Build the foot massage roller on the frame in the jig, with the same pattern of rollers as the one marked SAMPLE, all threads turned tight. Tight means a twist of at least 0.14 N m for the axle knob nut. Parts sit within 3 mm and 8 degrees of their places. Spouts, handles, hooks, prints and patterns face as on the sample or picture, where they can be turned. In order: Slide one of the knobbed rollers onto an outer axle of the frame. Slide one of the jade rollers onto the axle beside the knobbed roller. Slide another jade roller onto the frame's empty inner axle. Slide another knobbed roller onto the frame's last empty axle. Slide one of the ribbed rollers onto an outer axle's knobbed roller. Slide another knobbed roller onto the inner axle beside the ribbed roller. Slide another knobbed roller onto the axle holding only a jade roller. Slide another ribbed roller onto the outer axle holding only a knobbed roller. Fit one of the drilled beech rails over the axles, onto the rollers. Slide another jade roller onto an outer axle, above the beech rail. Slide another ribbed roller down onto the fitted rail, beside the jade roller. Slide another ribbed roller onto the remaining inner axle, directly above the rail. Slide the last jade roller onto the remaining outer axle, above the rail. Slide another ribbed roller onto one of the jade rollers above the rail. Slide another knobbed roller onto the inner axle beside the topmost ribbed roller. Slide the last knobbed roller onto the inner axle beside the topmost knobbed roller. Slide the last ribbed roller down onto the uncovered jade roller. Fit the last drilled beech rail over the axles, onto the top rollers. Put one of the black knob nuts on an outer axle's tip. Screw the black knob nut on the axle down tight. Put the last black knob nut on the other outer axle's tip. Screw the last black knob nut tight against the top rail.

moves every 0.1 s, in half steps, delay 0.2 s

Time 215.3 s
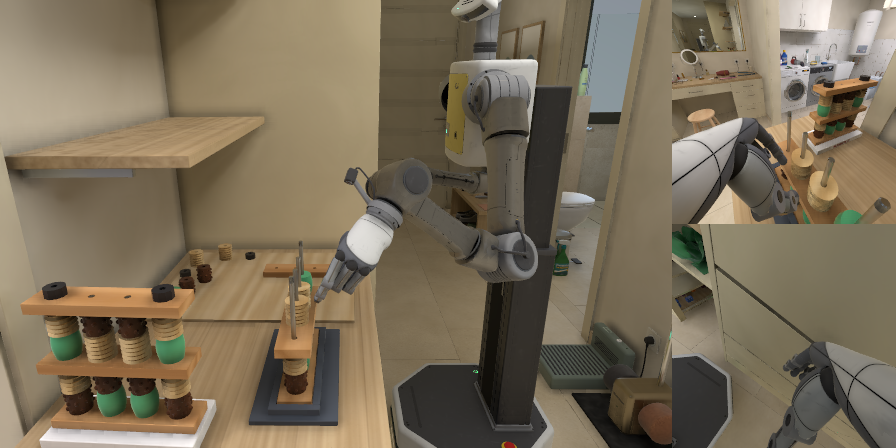C518 R568639652538593500407538500103t509490633i525612635m507613635r489613631e656593670 L501585433447584515522497597024t514477633i517422635m507453572r489456564e597595481

L494488618501518498500m500500506r500500504
L470494612503518499500
L443502599502520501500m500500502
L418512581500518500500r500500501
L403520563500518500500
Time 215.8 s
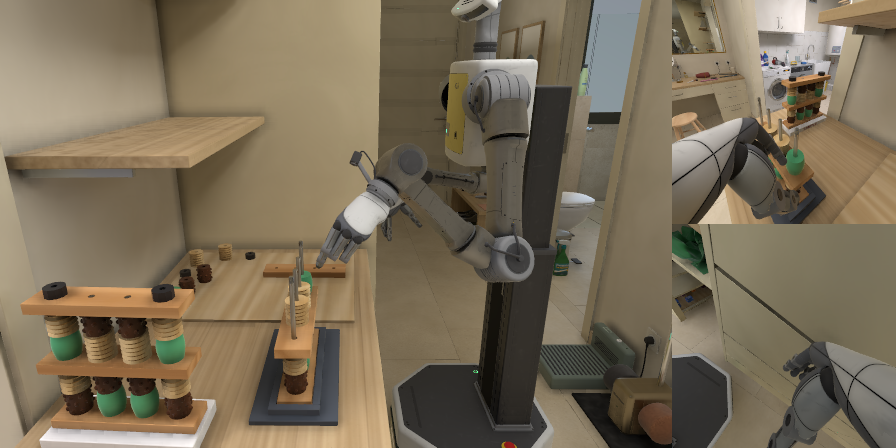C518 R568639652538593500407538500103t509490633i525612635m507613635r489613631e656593670 L496583461450584522536497593024t514477634i516422636m507453579r489457571e595599488

L396524549500516500500e432492508
L394526544502516501500e433488507
L395524542502516501500e431486510
L395524542501514503500e430484514
L393524541499514502500
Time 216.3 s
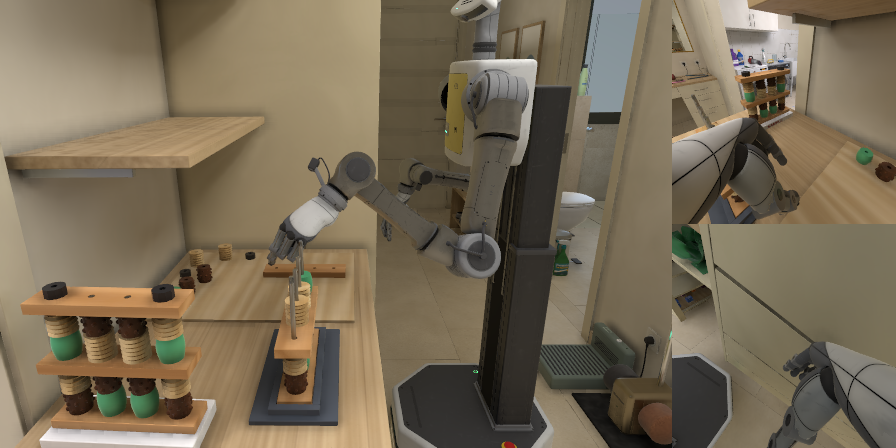C518 R567639652538593500407538500103t509490633i525612635m507613635r489613631e656593670 L469590475455584529549496587023t514477634i516422636m507453580r489457571e577597491

L390526538499514502500
L389524530499514502500
L390524524501514503500
L390524515501514503500
L388524510499514502500
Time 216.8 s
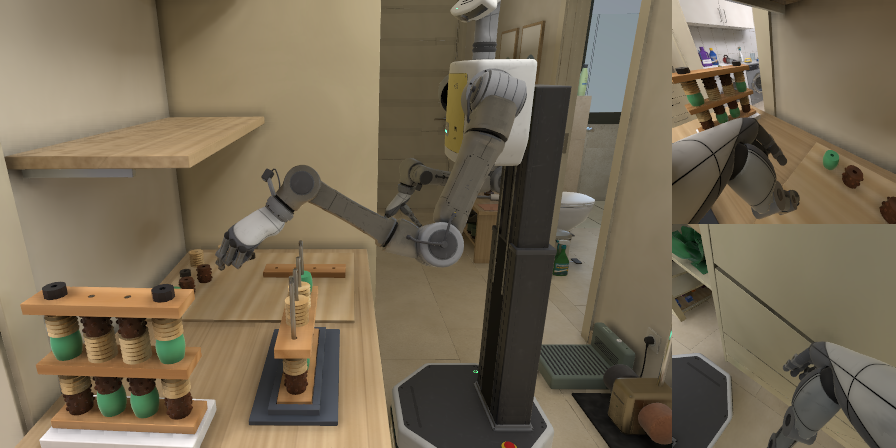C518 R567639652538593500407538500103t509490633i525612635m507613635r489613631e656593670 L441597483459584535560496580023t514477634i516422636m507453580r489457571e558591495

L387526505499514502500
L396530507499512502500
L429536507499508502500
L461536508
L487524505
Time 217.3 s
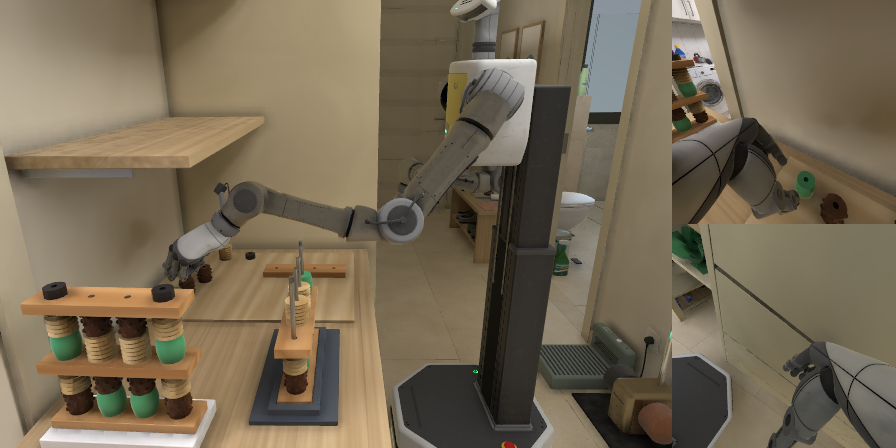C518 R567639652538593500407538500103t509490633i525612635m507613635r489613631e657593670 L415605486464584540569496572023t514477634i516422636m507453580r489457571e538577499

hold
hold
hold
hold
hold
hold
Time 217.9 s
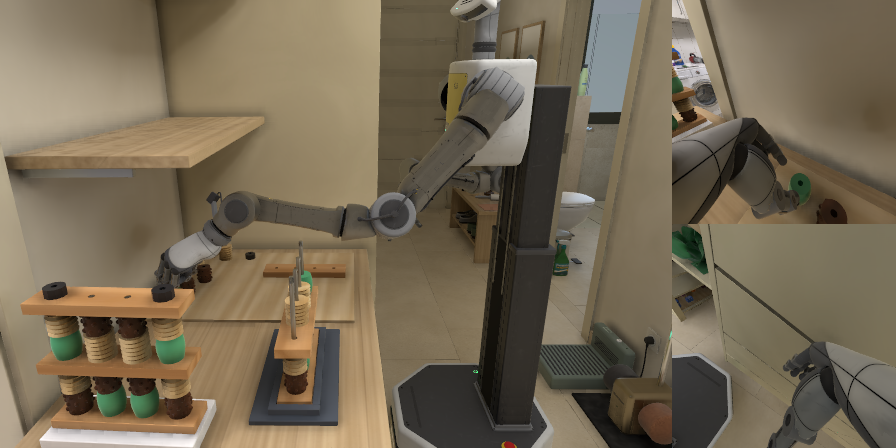C518 R568639652538593500407538500103t509490633i525612635m507613635r489613631e657593670 L413609487463584539569497572023t514477634i516422636m507453580r489457571e536577500

L503498499
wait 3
L497510507t500503500i500497500
L490522513t499504500i500496500
L488530516
L488530516
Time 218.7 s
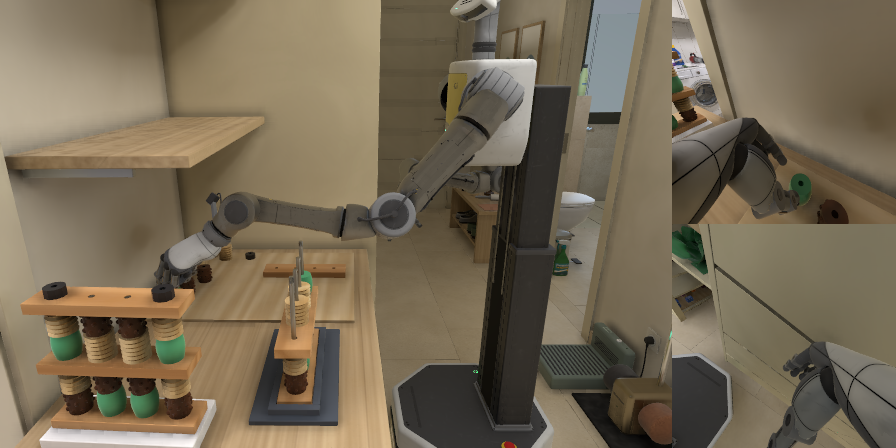C518 R568639652538593500407538500103t509490633i525612635m507613635r489613631e657593670 L412611487463584540569497572026t514479634i516420636m507453580r489457571e535576502

L491528516
L491522514
L496512509
hold
hold
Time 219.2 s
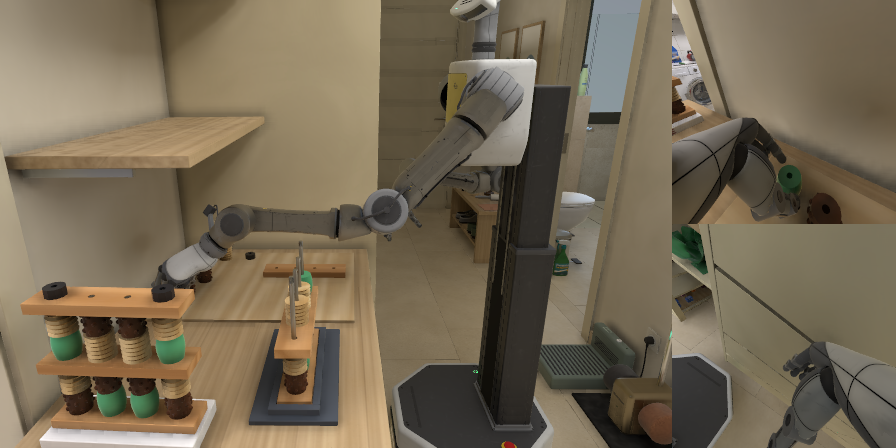C518 R568639652538593500407538500103t509490633i525612635m507613635r489613631e657593670 L409618491463584540569497572029t513481634i516418636m507453580r489457571e532575505

hold
Lt501495500i500504500
Lt501491500i500508500
Lt502489500i500510500
Lt500499500i500511500
Lt500495498i501507498
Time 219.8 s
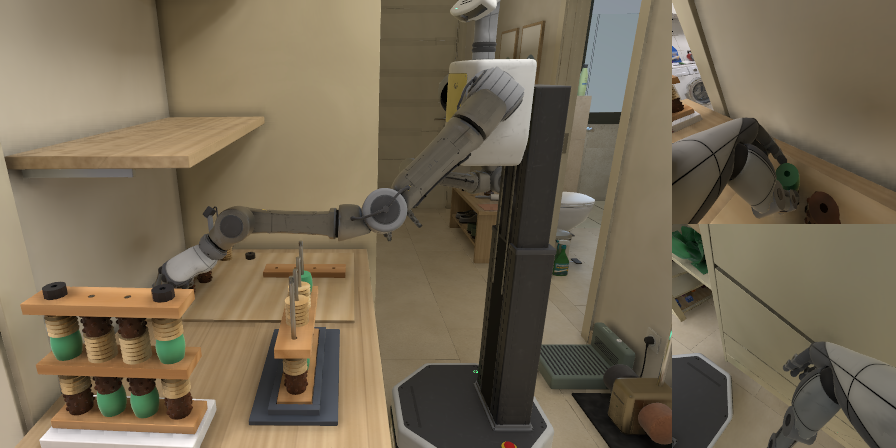C518 R568639652538593500407538500103t509490633i525612635m507613635r489613631e657593670 L409618491463584539569497572021t514475635i516423636m507453580r489457571e532575505

Lt501484496i502515496m500500497r500500497
Lt502473492i503522492
Lt502472492i503524492m500500496r500500497
Lt503472492i504525492m500500497r500500497
Lt502473492m500500497r500500497
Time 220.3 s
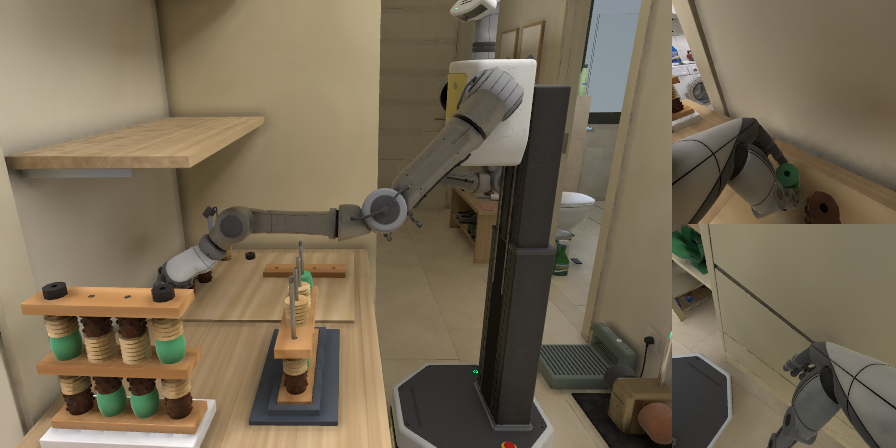C518 R568639652538593500407538500103t509490633i525612635m507613635r489613631e657593670 L409618491463584539569497572019t514474634i516426635m507453576r489457568e532575505

Lt502473492m500500497r500500497
Lt502473492m500500497r500499497
Lt502473492m500500497r500499497
Lt502473492m500500497r500499497
Lt502473492m500500497
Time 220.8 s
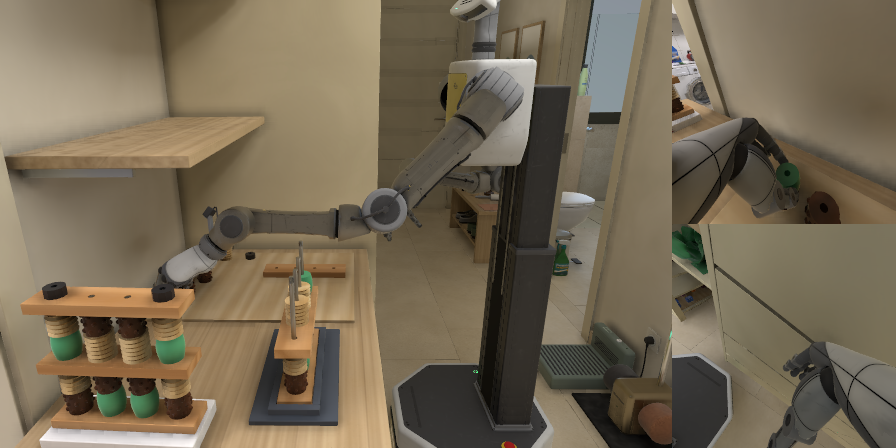C518 R568639652538593500407538500103t509490633i525612635m507613635r489613631e657593670 L409618491463584539569497572018t515474634i518426636m507453572r489456563e532575505

L502482501t502473492m500499498r500499498
L502458501t502473492m500499498
L506430496t503473492m500499499r500498499e503494479
L513410491t503473492e504494471
L529408476500496500500t503473492e513498466
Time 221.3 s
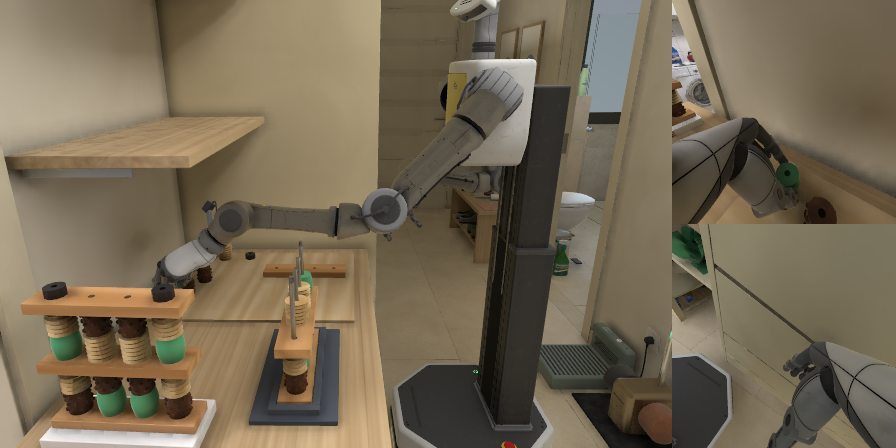C518 R567639652538593500407538500103t509490633i525612635m507613635r489613631e657593670 L409611491462584539569497572019t515474634i518426636m507452568r489454560e533575504

L549418456500492500500t503473492
L566436438500490500500t503473492
L576450427500490500500t503473492
L578458426500490500500t503473492
L578460426501488498500t503473492
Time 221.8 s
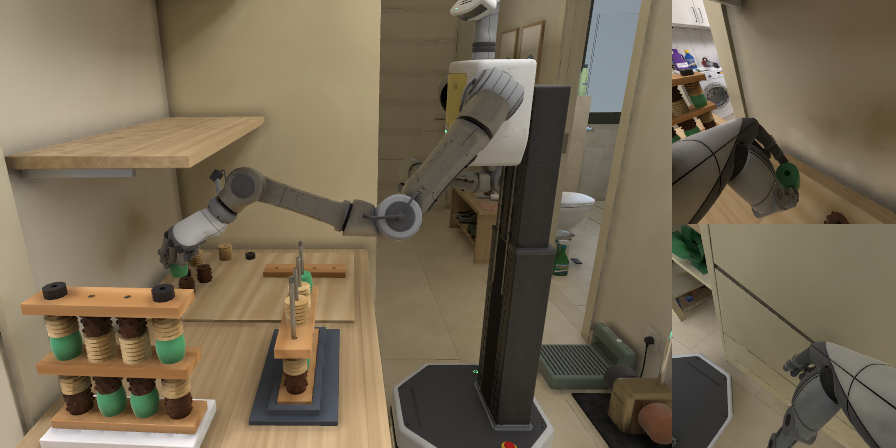C518 R568639652538593500407538500103t509490633i525612635m507613635r489613631e657593670 L421593478459584536564498577019t515474634i518426636m507452568r489453560e541578493

L578460426501488498500t503473492
L578460426500488500500t503473492
L578458426500488500500t503473492
L578458426501488498500t503473492
L578458426501488498500t504473492
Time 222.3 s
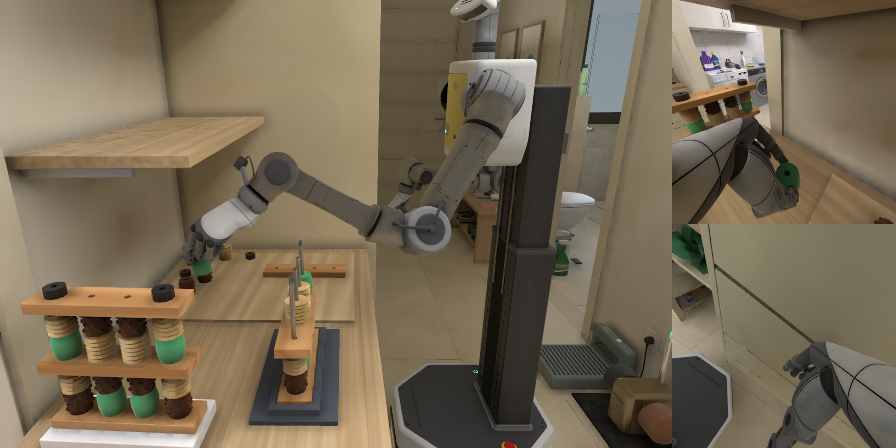C518 R568639652538593500407538500103t509490633i525612635m507613635r489613631e656593670 L440583459456584532555497583019t515474634i518426636m507452568r489453560e554581483

L578458426500488500500t504473492e547494456
L580458427500488500500
L580458427500488500500
L577460428500490500500
L577458428500488500500
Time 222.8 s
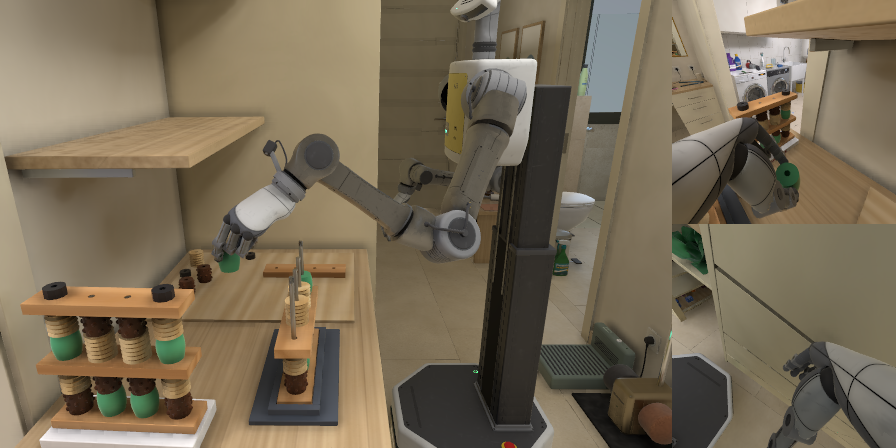C518 R568639652538593500407538500103t509490633i525612635m507613635r489613631e656593670 L460573440453584528546497589019t515474634i518426636m507452568r489453560e565580473

L577458428501488498500
L577458428499488497500
L576458430498488499500
L576462431500488500500
L562472436500490500500
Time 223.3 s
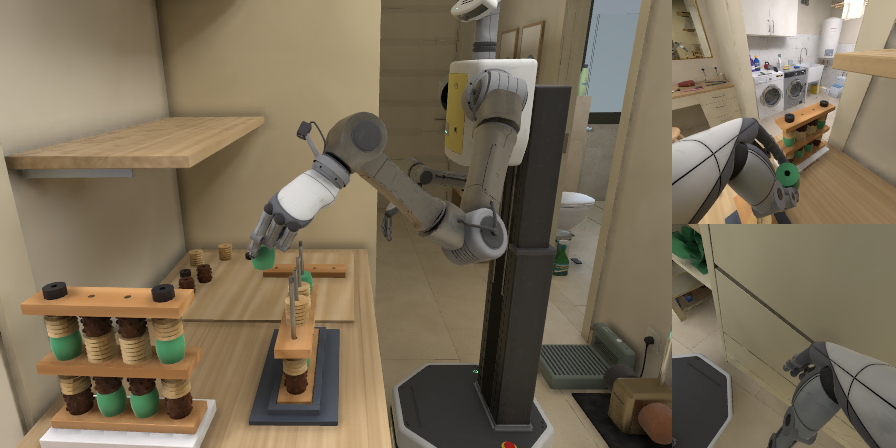C518 R568639652538593500407538500103t509490633i525612635m507613635r489613631e656593670 L479563421450584523537497593019t515474634i518426636m507452568r489453560e575576464

L537494449
L517508468
L506506487
hold
hold
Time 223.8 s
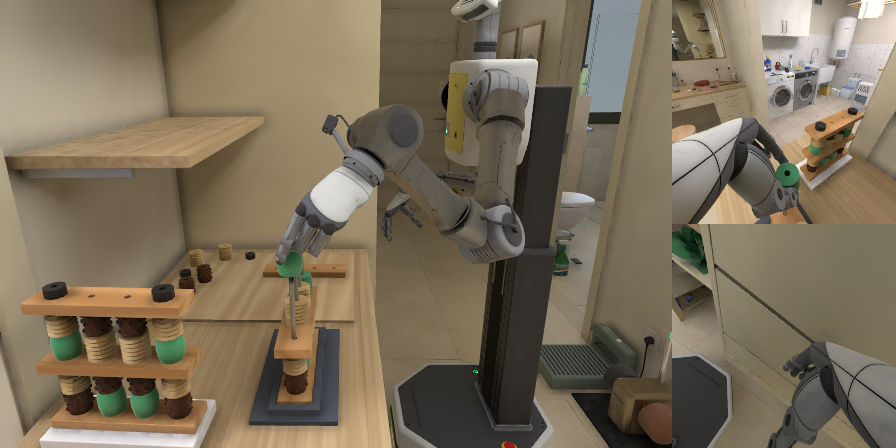C518 R568639652538593500407538500103t509490633i525612635m507613635r489613631e656593670 L487562409449584521533496594019t515474634i518426636m507452568r489453560e580574460

hold
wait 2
L501498503
L503502503
L503506503
L504508502
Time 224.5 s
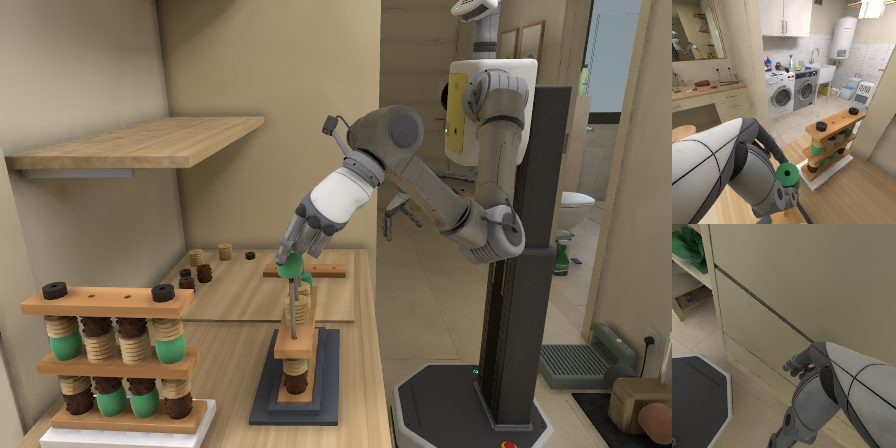C518 R568639652538593500407538500103t509490633i525612635m507613635r489613631e656593670 L487562409449584520533497594019t515474634i518426636m507452568r489453560e580575460

L504508502
L504508502
L503502503
hold
hold
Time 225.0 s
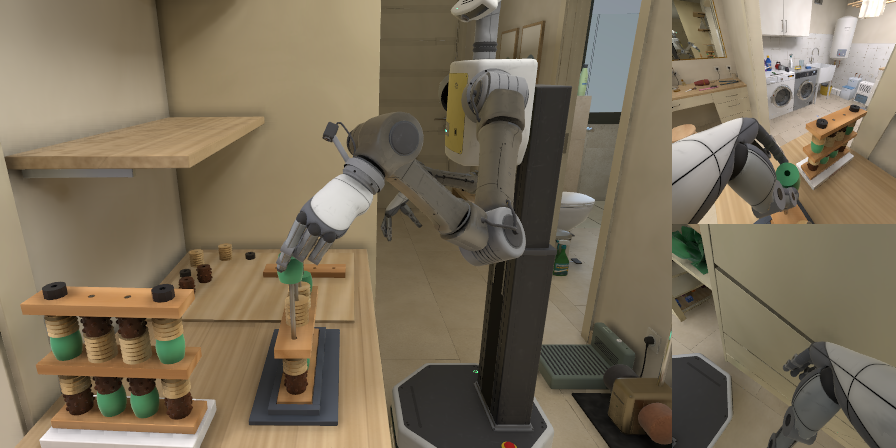C518 R568639652538593500407538500103t509490633i525612635m507613635r489613631e656593670 L487565409449584521533497594019t515474634i518426636m507452568r489453560e581576461

hold
hold
L502522501
L502550501
L504576502e525532522
L503584503e525534527
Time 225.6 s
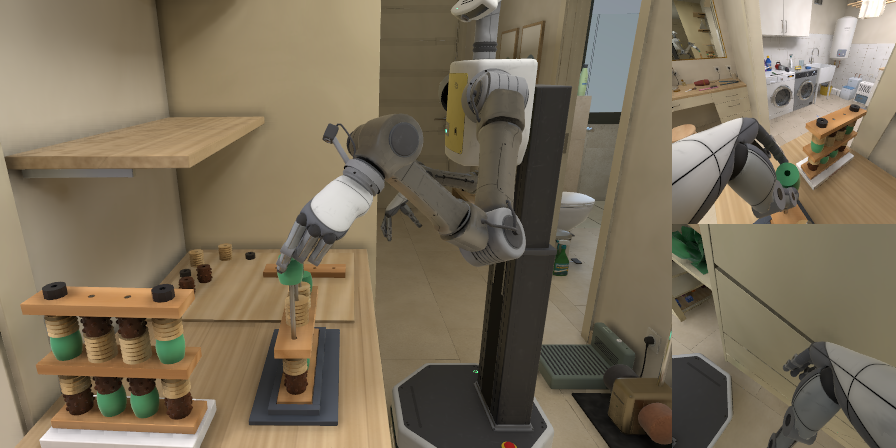C518 R568639652538593500407538500103t509490633i525612635m507613635r489613631e656593670 L487568409450584520533497594019t515474634i518426636m507452568r489453560e582578463

L503576503e519530526
L503558503t506473492e512522521
L503538503t507473492e509514515
L504526502t507473492e507510510
L502512501t507473492
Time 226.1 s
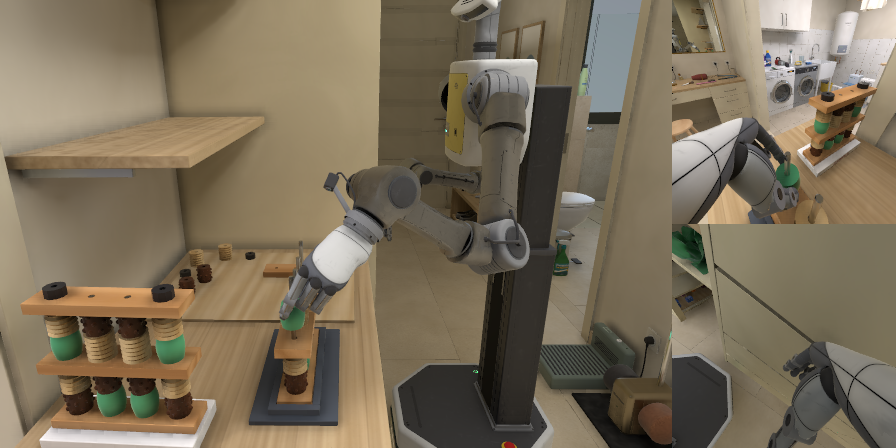C518 R568639652538593500407538500103t509490633i525612635m507613635r489613631e656593670 L487587409450584521533496594019t515474634i518426636m507452568r489453560e586585469

L502504501t507473492
Lt507473492
L503496503t507473492
Lt505480495i501519494
L504496502t502493499i500507499
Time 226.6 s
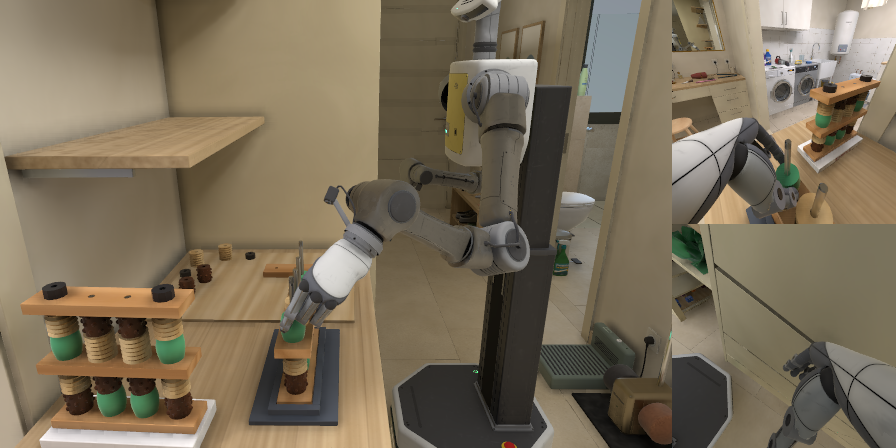C518 R568639652538593500407538500103t509490633i525612635m507613635r489613631e656593670 L487590409449584520533497594019t515474634i518426636m507452568r489453560e587585469

L504496500t500501500i501500500
Li501500500
L503496499i501500500
Lt500500499
hold
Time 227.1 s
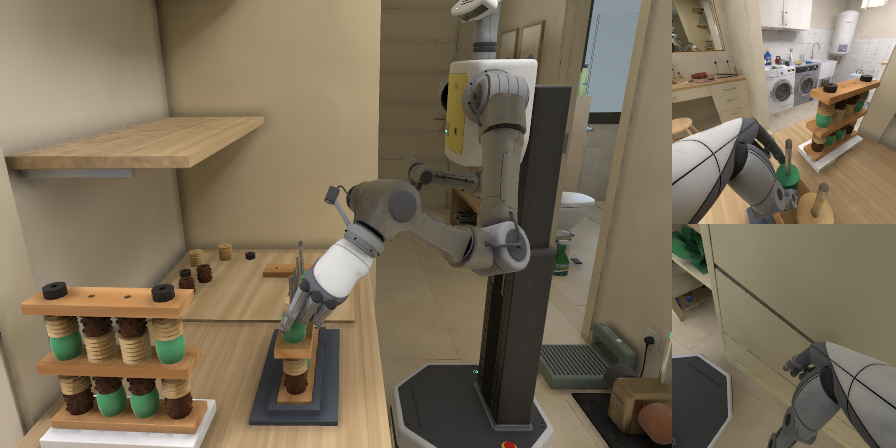C518 R568639652538593500407538500103t509490633i525612635m507613635r489613631e656593670 L488589409449584520533497594022t514476634i518424636m507452568r489453560e587585469

Lt500499500
Lt500500501i500499500
L519494498i500498500
L543490489
L561486506500502500500
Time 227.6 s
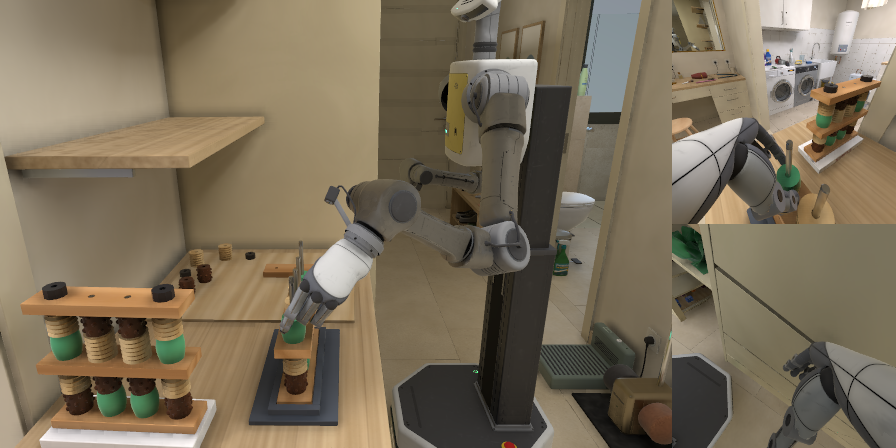C518 R568639652538593500407538500103t509490633i525612635m507613635r489613631e656593670 L488589409449584520533497594023t514477634i518423636m507452568r489453560e588585469

L561482544500506500500i499499500m500501505r500502504
L547480583500510500500m500502508r500503507
L528482606500512500500m500502508r500503507
L516486618500512500500i499500500m500500506r500501506
L512488618503512499500m500499504r500500504
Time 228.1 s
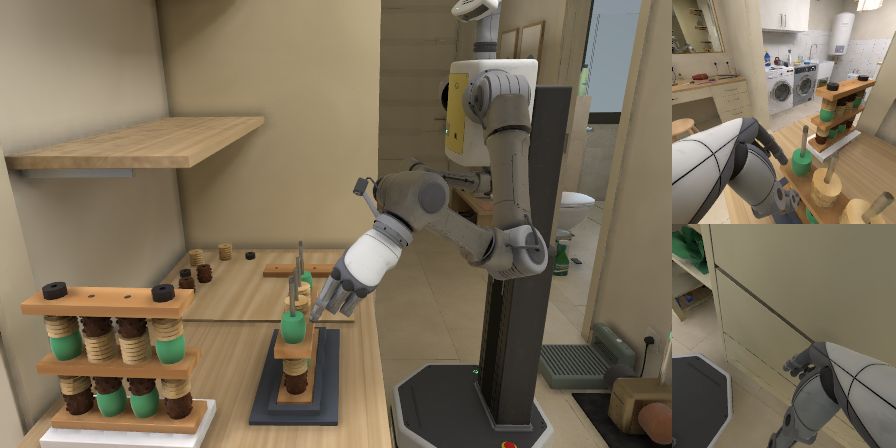C518 R568639652538593500407538500103t509490633i525612635m507613635r489613631e656593670 L501586418450584522537497593023t514477634i517422636m507454574r489456566e599590473

L507490618503512499500
L499492616503514499500m500500502e510520531
L487496615500514500500m500500501r500500501e497518530
L471500615500514500500e481518531
L455506612502514501500
